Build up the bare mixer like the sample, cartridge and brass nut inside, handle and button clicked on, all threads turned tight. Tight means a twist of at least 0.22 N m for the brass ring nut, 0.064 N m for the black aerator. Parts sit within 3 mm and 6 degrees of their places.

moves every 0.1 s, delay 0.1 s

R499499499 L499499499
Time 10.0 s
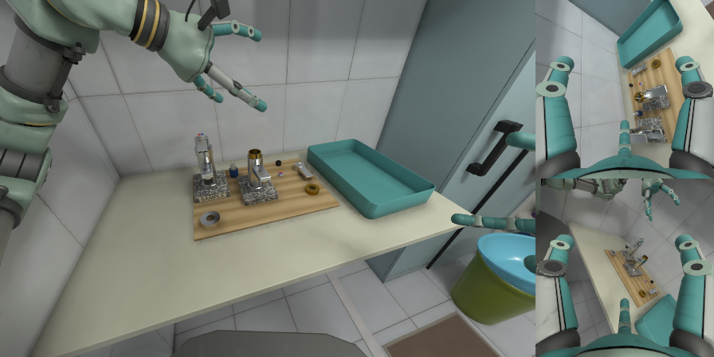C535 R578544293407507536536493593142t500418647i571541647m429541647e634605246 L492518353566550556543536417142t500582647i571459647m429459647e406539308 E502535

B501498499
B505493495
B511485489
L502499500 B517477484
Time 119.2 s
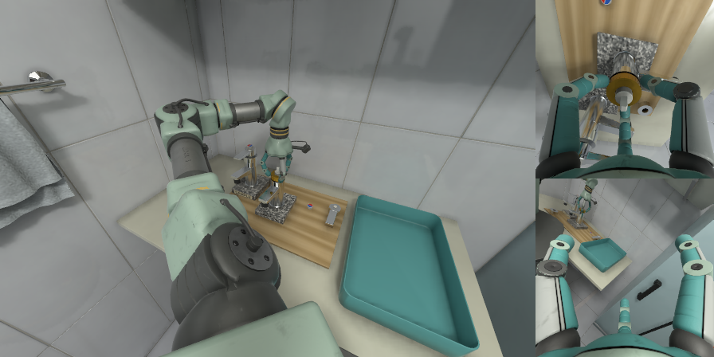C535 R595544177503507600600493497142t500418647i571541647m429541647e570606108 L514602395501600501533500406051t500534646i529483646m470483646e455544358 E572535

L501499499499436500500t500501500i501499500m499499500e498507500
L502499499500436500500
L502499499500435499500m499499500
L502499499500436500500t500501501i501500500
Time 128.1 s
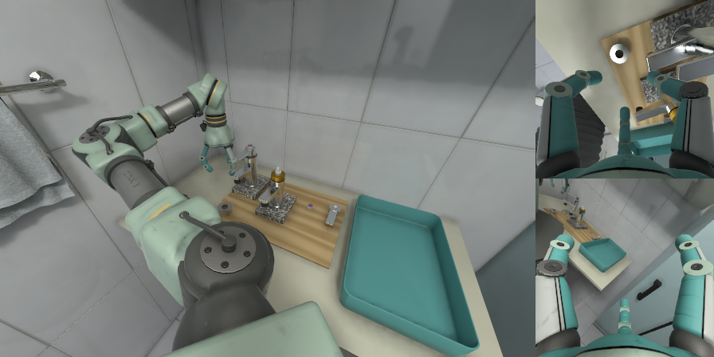C535 R595544177503507600600493497142t500418647i571541647m429541647e571606108 L466592390500600501520499598072t500544646i538478646m462478647e426549337 E572535

L493559499500486500500
L498561500e497541495
L501557499e500538497
L502550499e501533497
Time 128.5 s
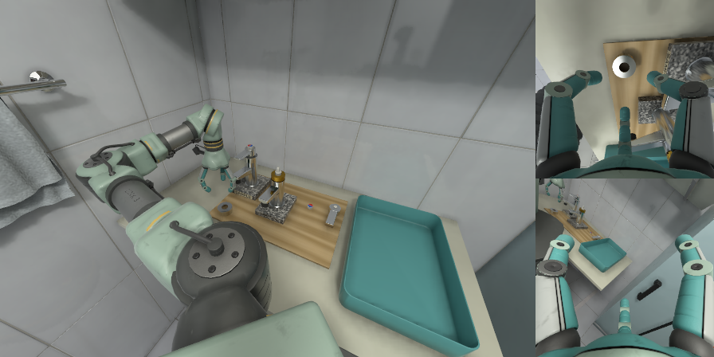C535 R595544177503507600600493497142t500418647i571541647m429541647e571606108 L462613390500600500501500600072t500544646i538478646m462478647e423562333 E572535

L502538499e501523497
L502527499e502517499
L501514499
hold
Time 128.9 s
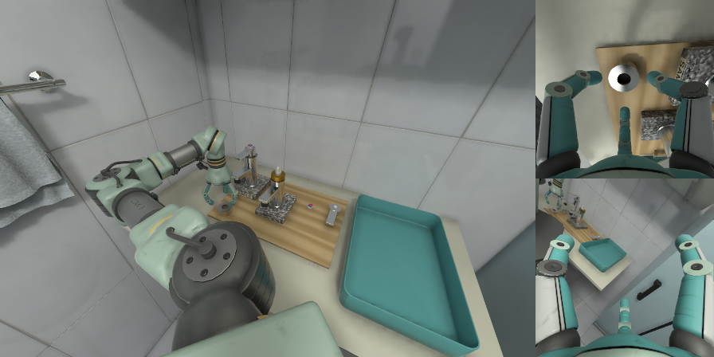C535 R595544177503507600600493497142t500418647i571541647m429541647e571606108 L462627390500600500502500600072t500544646i538478646m462478647e423571332 E572535

L501500499
hold
hold
L502507499500500501500
L502514498
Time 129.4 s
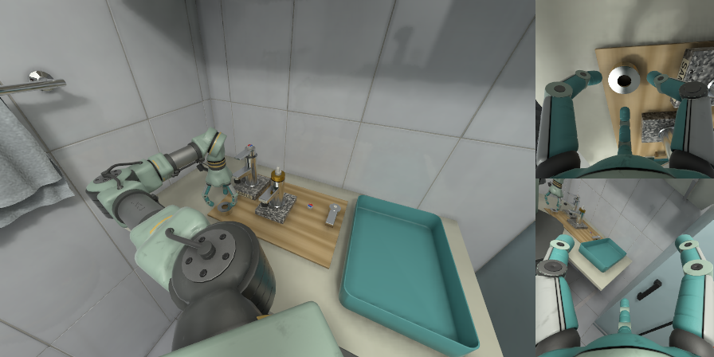C535 R595544177503507600600493497142t500418647i571541647m429541647e571606108 L462628390500600501502499600072t500544646i538478646m462478647e423572332 E572535

L502521498499500501500
L502522498
L502519498
L501514498
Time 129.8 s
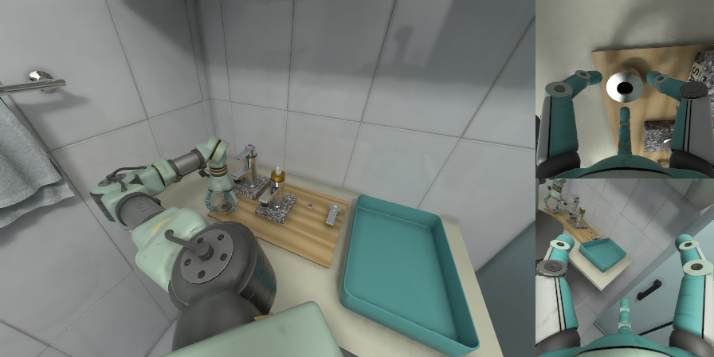C535 R595544177503507600600493497142t500418647i571541647m429541647e571606108 L463635390499600499502501600072t500544646i538478646m462478647e424575332 E572535

L501507499e501509498
hold
hold
hold
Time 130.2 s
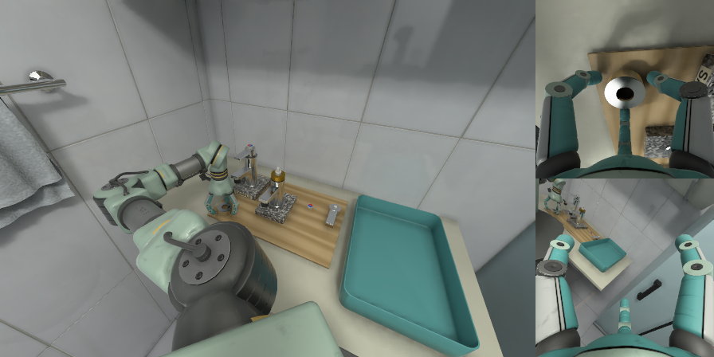C535 R595544177503507600600493497142t500418647i571541647m429541647e571606108 L462638390500600500502500600072t500544646i538478646m462478647e424578332 E572535

Lt500496500i497502500m504502500
Lt500495500i496503500m505502500
Lt500495500m505502500
Lt500495500i496503500m505503500
Lt500495500i496502500m505503500
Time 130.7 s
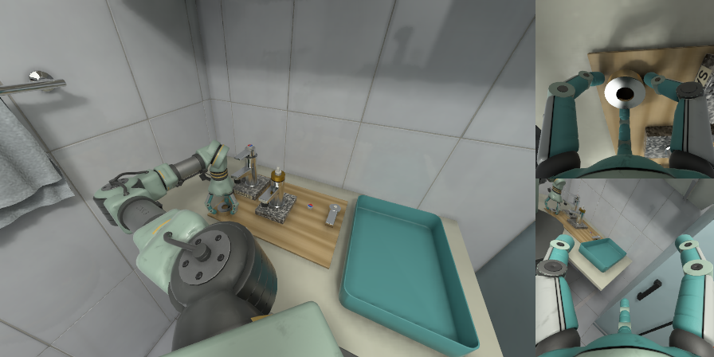C535 R595544177503507600600493497142t500418647i571541647m429541647e571606108 L462638390499600500502500600062t500539647i535480647m466480647e424578332 E572535

Lt500495500i496502500m505503500
Lt500495500i496502500m505503500
Lt500501500i496502500m500501500
Lt500496499i495503499m506504498
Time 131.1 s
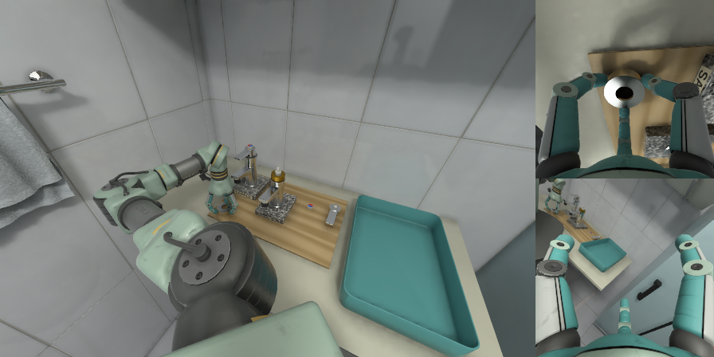C535 R595544177503507600600493497142t500418647i571541647m429541647e571606108 L462638390499600500502500600054t500535647i531482647m470482647e424578332 E572535

Lt500486496i484509494m518511493
Lt500476491i474515488m528516486
Lt500474490i471517485m531518484
L501498499
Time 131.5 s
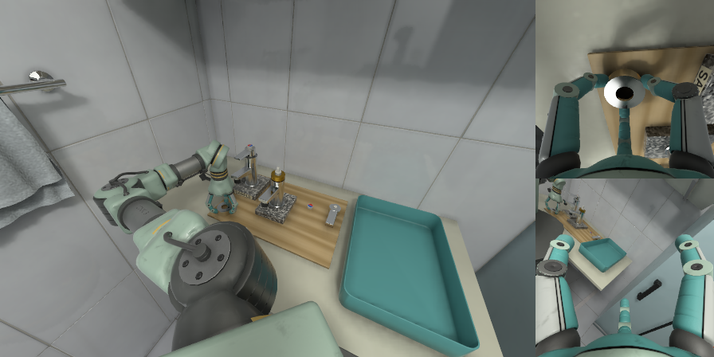C535 R595544177503507600600493497142t500418647i571541647m429541647e571606108 L462638390499600500502500600051t500533646i530483646m471483646e424578331 E572535

L501491499t500476491i471516486
L501482499
L502469499
L502459499
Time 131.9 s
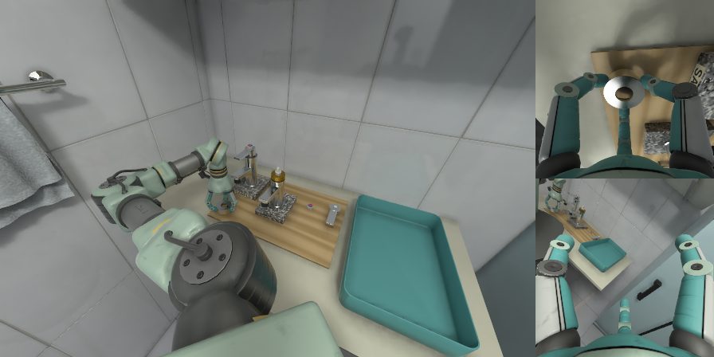C535 R595544177503507600600493497142t500418647i571541647m429541647e571606108 L462634389499600500502500600051t500533646i530483646m471483646e424576332 E572535

L502449499e498473504
L502442499e499471504
L502439499e500469504
L503438499e501465505
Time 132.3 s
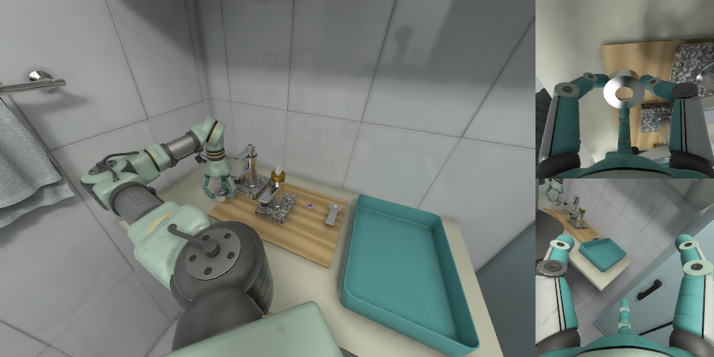C535 R595544177503507600600493497142t500418647i571541647m429541647e571606108 L462613389500600500502500600051t500533646i530483646m471483646e423564333 E572535

L507439500e505463506
L516442501e510466511
L532453502
L546465504
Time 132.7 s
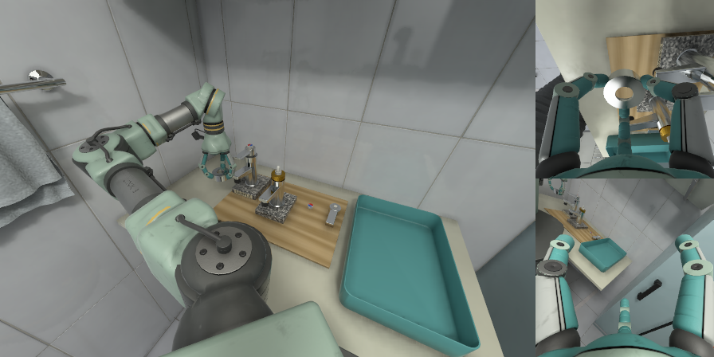C535 R595544177503507600600493497142t500418647i571541647m429541647e571606108 L465594390500600500502500600051t500533646i530483646m471483646e424553335 E572535

L556479505
L561486506
L562488506
L562488505
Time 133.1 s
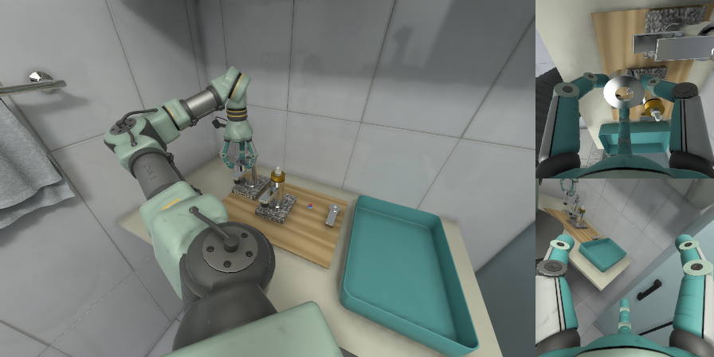C535 R595544177503507600600493497142t500418647i571541647m429541647e571606108 L488586392499600500502500600051t500533646i530483646m471483646e439548348 E572535

L561488505e541493526
L559490505e542494524
L552496504e538497520
L542503503e529504515
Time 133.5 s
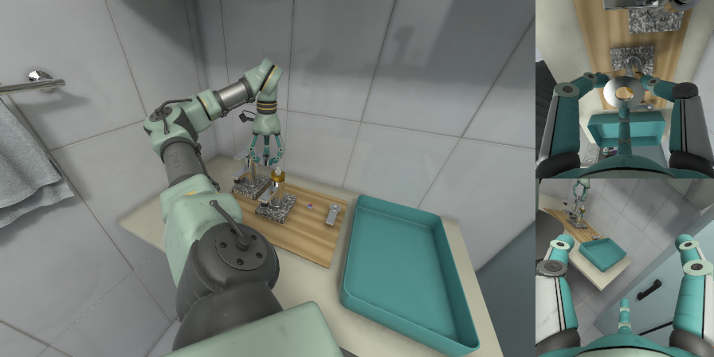C535 R595544177503507600600493497142t500418647i571541647m429541647e571606108 L508583394499600499502501600051t500533646i530483646m471483646e454545358 E572535

L525510502
L512514501i470515485m529519485
L503510499
hold
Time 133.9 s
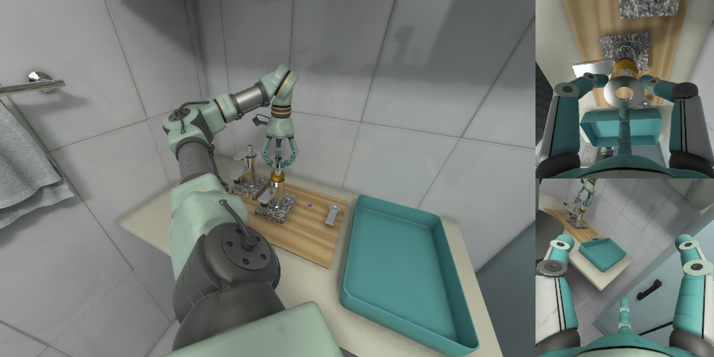C535 R595544177503507600600493497142t500418647i571541647m429541647e570606108 L514587395499600499502501600051t500533646i529483646m471483646e458547360 E572535

hold
hold
hold
L502501501
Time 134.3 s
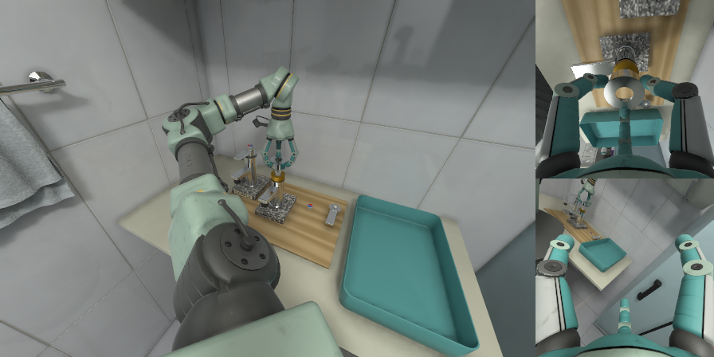C535 R595544177503507600600493497142t500418647i571541647m429541647e570606108 L514587395499600500502500600051t500533646i529483646m471483646e458547360 E572535

L501504502
L501509501
L501514500
L502519499t500476490i472516486m530517485
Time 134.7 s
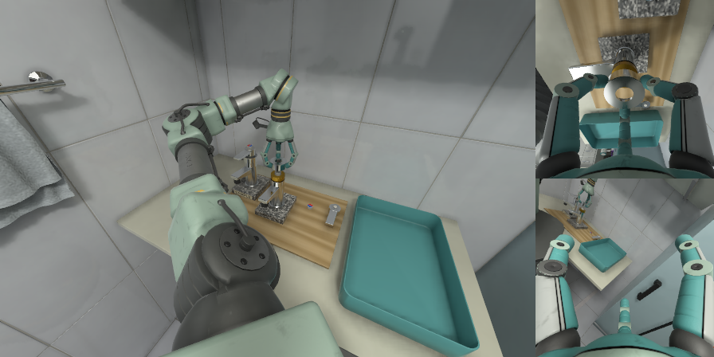C535 R595544177503507600600493497142t500418647i571541647m429541647e570606108 L514590395499600500502500600051t500533646i529483646m471483646e458548360 E572535

L502521500
L502519499
L502514499
L501511499
